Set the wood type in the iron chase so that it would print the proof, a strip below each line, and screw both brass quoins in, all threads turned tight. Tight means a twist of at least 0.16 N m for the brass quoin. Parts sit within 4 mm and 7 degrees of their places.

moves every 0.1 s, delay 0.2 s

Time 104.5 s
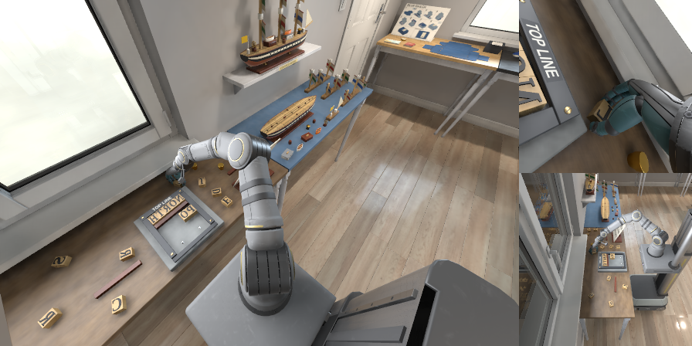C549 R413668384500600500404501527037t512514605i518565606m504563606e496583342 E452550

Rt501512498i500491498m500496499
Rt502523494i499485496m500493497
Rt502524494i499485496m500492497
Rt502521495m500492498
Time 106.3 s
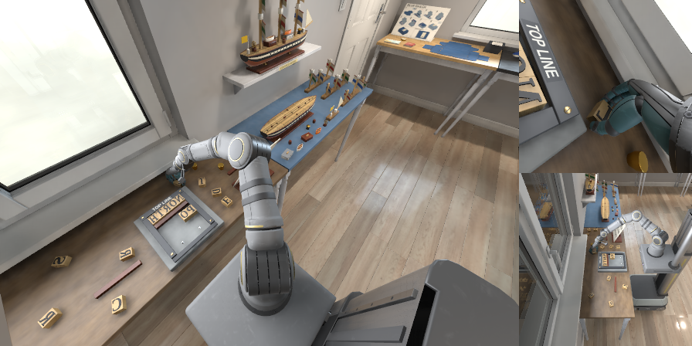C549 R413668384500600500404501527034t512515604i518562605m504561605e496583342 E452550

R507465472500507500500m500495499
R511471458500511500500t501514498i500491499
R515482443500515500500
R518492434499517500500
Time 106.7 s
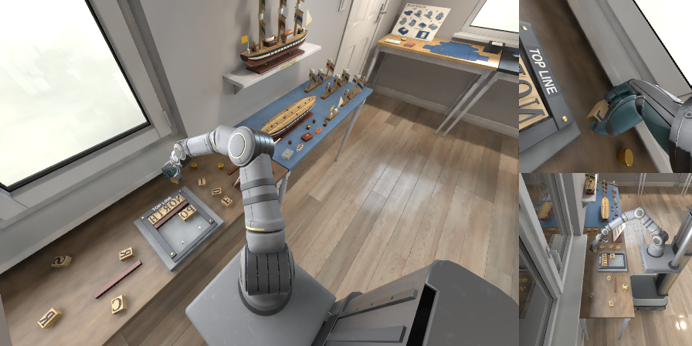C549 R414657380500600500405500531033t512515604i518561605m504561605e498574337 E452550

R518497434499517500500t501512498i500492498m500496499
R518500440499516500500t500510498i500493498
R516499448500514500500t500508499i500495499m500497499
R513499458500512500500
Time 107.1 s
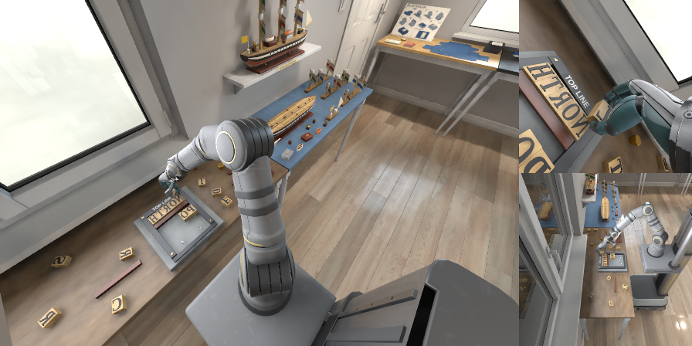C549 R419653360500600500412500547033t512515604i518561606m504561605e495556319 E452550

R509498466500509500500t501509499
R507499471500508500500t501510498i499494499
R507499474500507499500
R506499476500506499500
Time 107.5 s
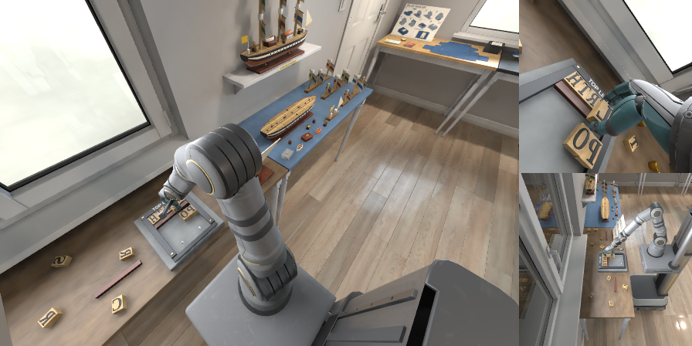C549 R424653345500600500419500559034t512515604i518561605m504561605e489549300 E452550

R505499480500505500500t501511498i500493499m500496499
R503499487t501513498i500492499
R502499494500502500500m500495499
hold
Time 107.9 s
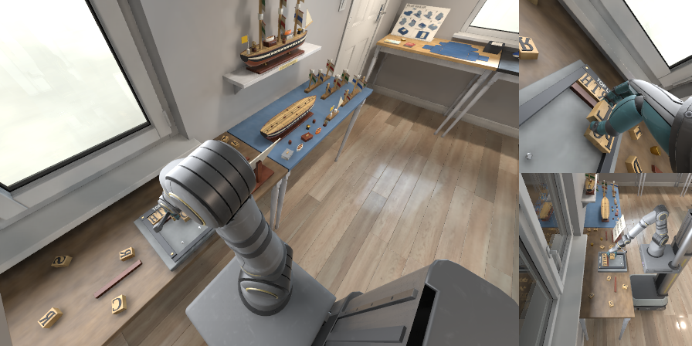C549 R426653337500600500424500565034t512515604i518562605m504561605e488547289 E452550

Rt501511498m500496499
Rt501510499i500493499
Rt501509499i500494499
Rm500497499
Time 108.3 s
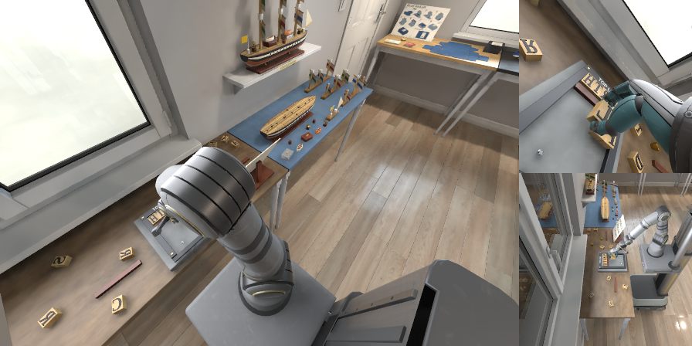C549 R427653335500600500425500566033t512515604i518562606m504561605e488547287 E452550

Rt501508499i500495499
hold
hold
R500513501501497501500
R500525500501494501500
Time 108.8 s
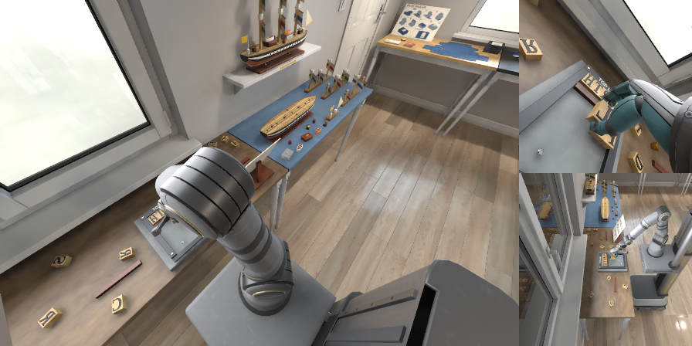C549 R427653335500600500425500566034t512515604i518561606m504561605e487547287 E452550

R501529501501494502500
R502524502
R503515502
R503509503t500506499i499496499m500498499
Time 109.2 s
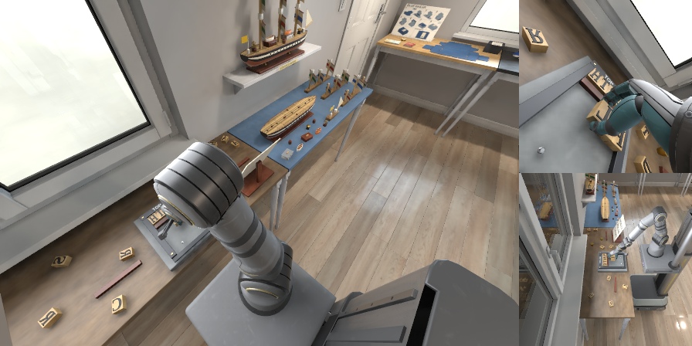C549 R427660335499600501422498562034t512515604i518561606m504561605e484548291 E452550

Rt500502500i500499500m500499500
R501502502t500499500i500501500m500501500
Rt500499500i500501500
Rt500498500i500502500m500502500
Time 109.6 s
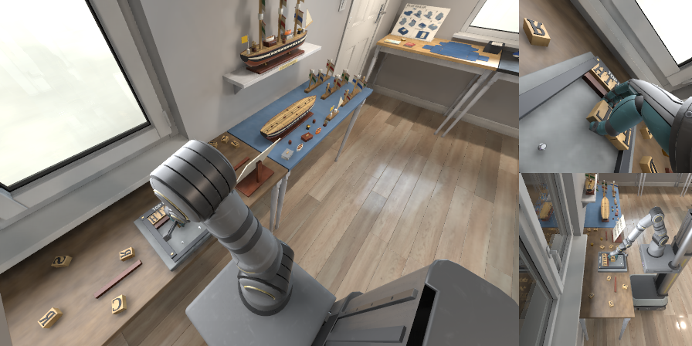C549 R427663336498600501422498562035t512514604i518562606m504561605e481550293 E452550

Rt500498500i500503500m500503500
Rt500497500i500503500m500503500
Rt500499500i500503500m500503500
hold
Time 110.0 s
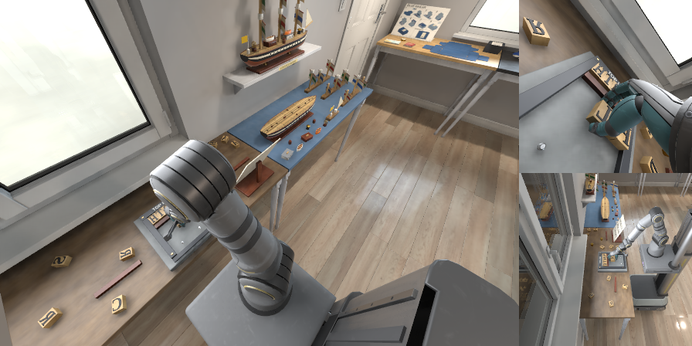C549 R427663336498600501422498562040t512512604i518565606m504564605e481550294 E452550

Rt501501500
Rm500501500
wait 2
R500492500499500499500
R500484500499500498500
R500475501499500498500
R500472501
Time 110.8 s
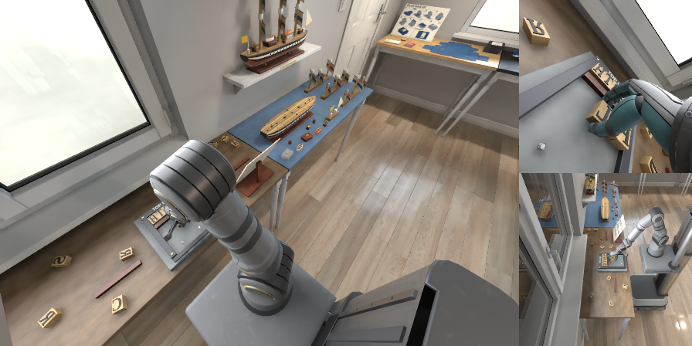C549 R427663336498600501422498562043t513512604i518567606m504567605e481550293 E452550

R500478501
R500487500
hold
hold
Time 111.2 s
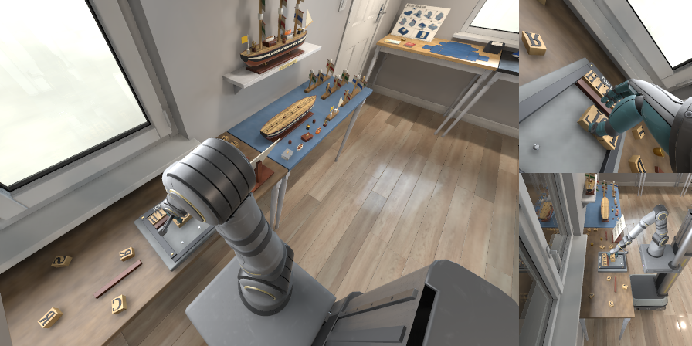C549 R427655336500600500422500562043t513512604i518567606m504567605e488547291 E452550

hold
B500499500
B501492500
B503478500
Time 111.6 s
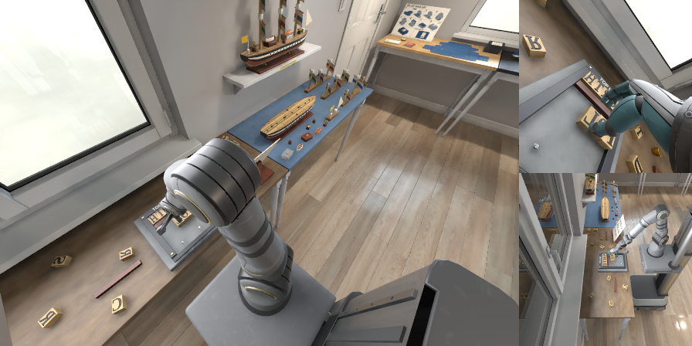C549 R427653336500600500421500562043t513512604i518567606m504567605e489547290 E452550

B506462500
B508450500
B508443500
B508442500
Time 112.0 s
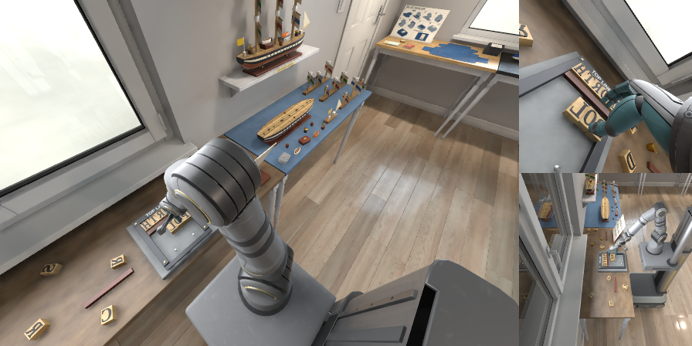C549 R428653336500600500422500562043t513512604i518567606m504567605e488547289 E452550

B508446500
B507454500
B505467500
B502483501
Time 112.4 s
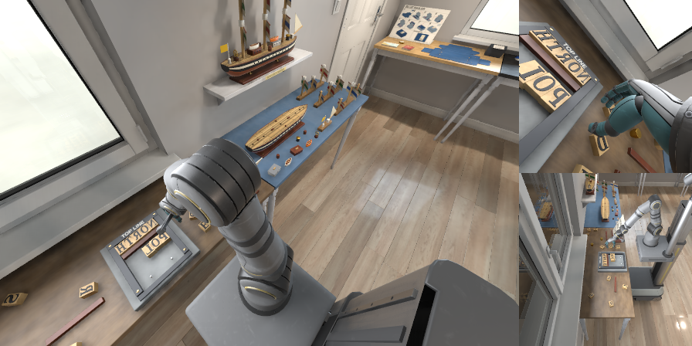C549 R427654335500600500421500562043t513512604i518567606m504567605e488547288 E452550

hold
hold
hold
hold
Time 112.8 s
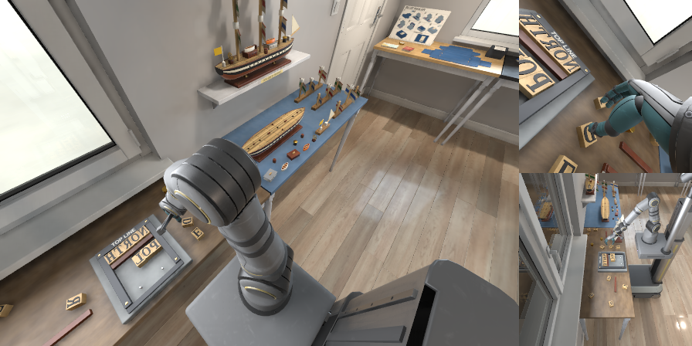C549 R427653336500600500421500562043t513512604i518567606m504567605e489547290 E452550

R502502507t500499500i500501500m500501500
R504503515t500498500i500502500m500502500
R507503528
R510502539500501500500
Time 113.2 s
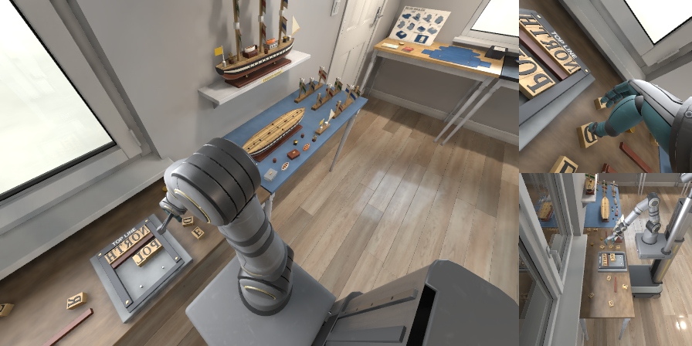C549 R428654337500600500421500562043t513511604i518567606m504567605e489547291 E452550

R513501548
R515501555
R517500560499502500500
R518499567
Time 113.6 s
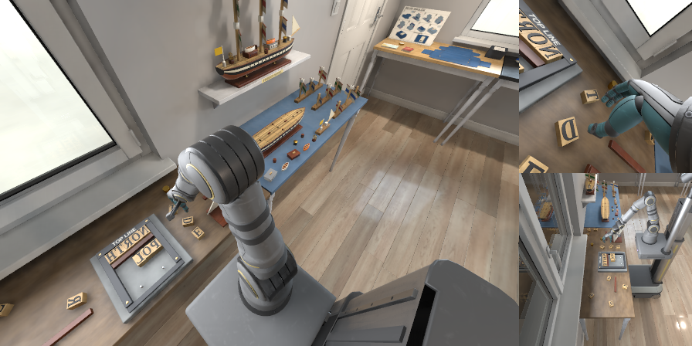C549 R431655349501600500422500562046t513510604i518569606m504569605e491548299 E452550

R520498574500502501500
R521498579501502501500
R522499580501502501500
R522501580500502501500e536544547
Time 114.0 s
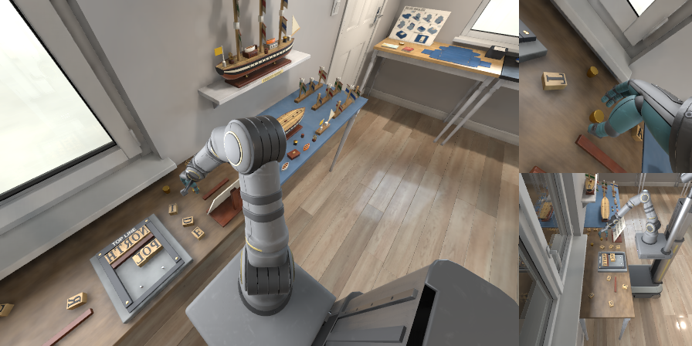C549 R436655370501600499423501563046t513510604i518569606m504569605e500554316 E452550

R522503578500502501500e530549543
R521507573e522550537
R518509565501502500500e512547530
R513509549501502500500
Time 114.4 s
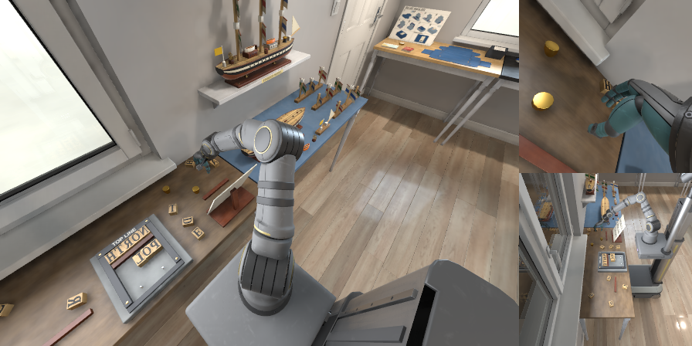C549 R443655396500600499424500565046t513510604i518569606m504569605e512567332 E452550

R509508534
R505504518
hold
hold
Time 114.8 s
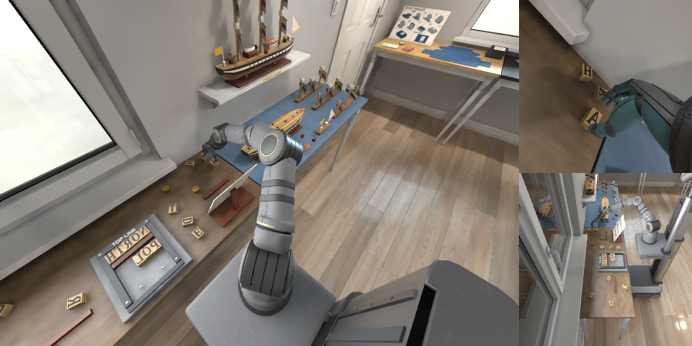C549 R447658412500600500425500566046t513510604i518569606m504569605e515581341 E452550

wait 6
R499500500
hold
hold
hold
R497493501500505500500t500495500i500505500m500505500
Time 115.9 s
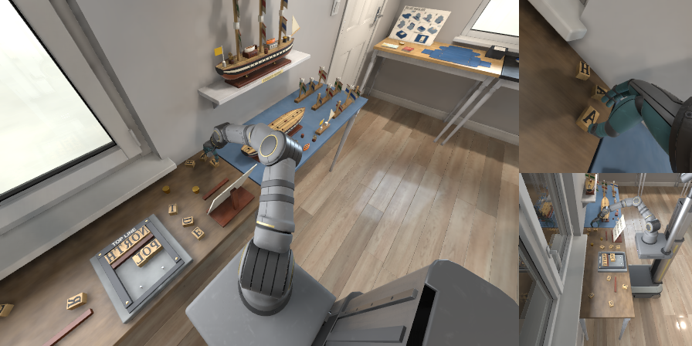C549 R448658413500600500425500566046t513510604i518569606m504569605e515582342 E452550

R494488502500512500500t500489500i500511500m500511500
R487490504499525500500t500484500i500516500m500516500
R481497507499537499500t500488500m500512500
R475503510500549499500
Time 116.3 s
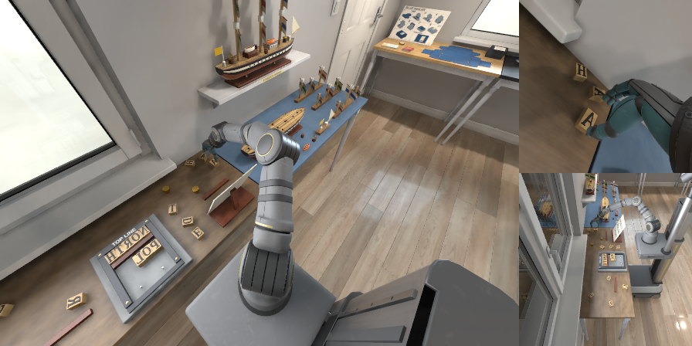C549 R447656414500600500430500572060t513503605i518576606m504576606e513580341 E452550

R471503513501556500500
R470501514502557500500
R472500513503553500500
R478501509502541499500
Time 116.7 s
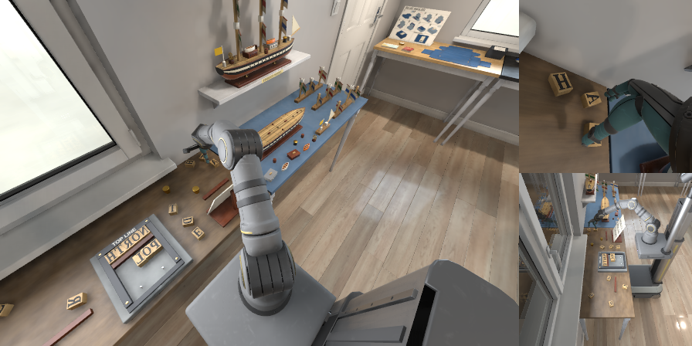C549 R439658417500600498477502597079t513494605i518586605m504585606e491575336 E452550

R485502505502529499500
R492502502
R497501501501507500500
hold
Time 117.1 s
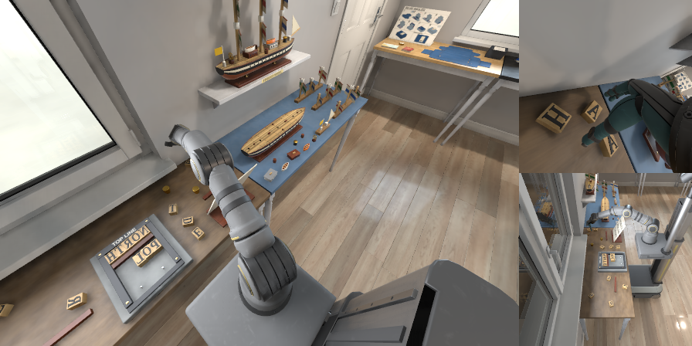C549 R432658420500600499522501597079t513494605i518586605m504585606e474585334 E452550

hold
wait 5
R501500501
hold
hold
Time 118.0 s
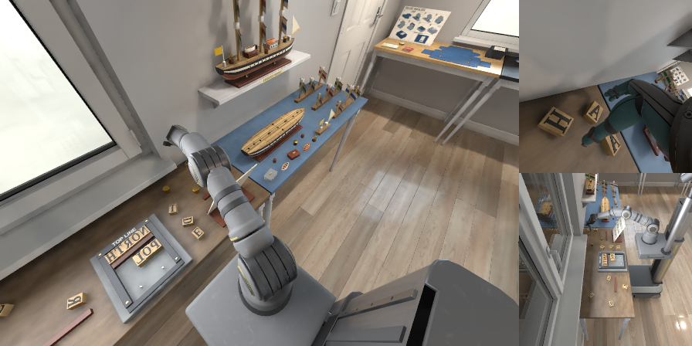C549 R432658420500600500526500597079t513494605i518586605m504585606e472587334 E452550

hold
R501508500
R501517500500501499500
R501526500e499516505
R501528501
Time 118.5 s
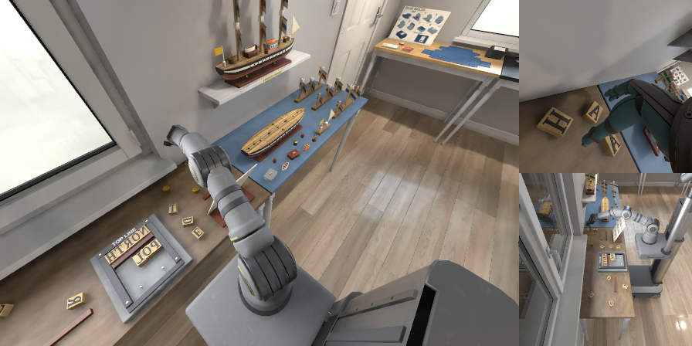C549 R432659420500600500526500597079t513494605i518586605m504585606e472587334 E452550

R501521501
Rt500502500i500499500m500498500
R500503500t500508500i500494500m500492500
Rt500511500i500490500m500489500
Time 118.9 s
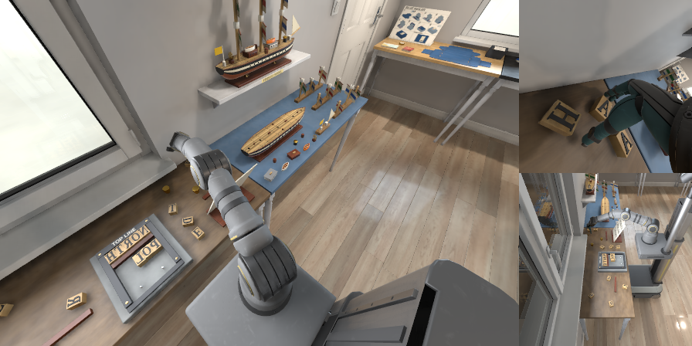C549 R432666420501600500527500596079t513494605i518586605m504585606e472592335 E452550

Rt500510500i500490500m500489500
Rt500510500i500490500m500488500
Rt500511500i500490500m500488500
Rt500510500i500490500m500489500
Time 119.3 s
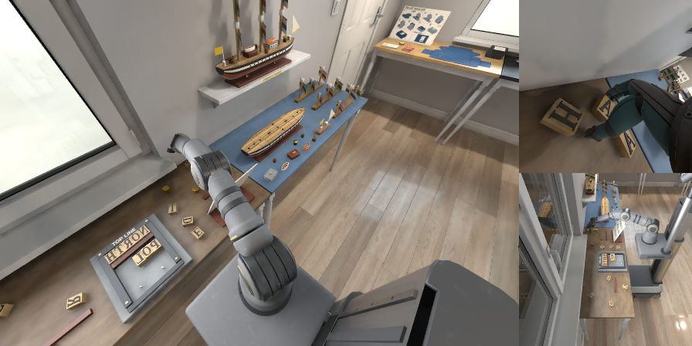C549 R432668420501600500527500596059t513504605i518576606m504575606e472593336 E452550

Rt500504500i500494500m500494500
Rt500502500i500494500m500497500
Rt500503499i500496499m500498499
Rt501515497i499490498m500494498
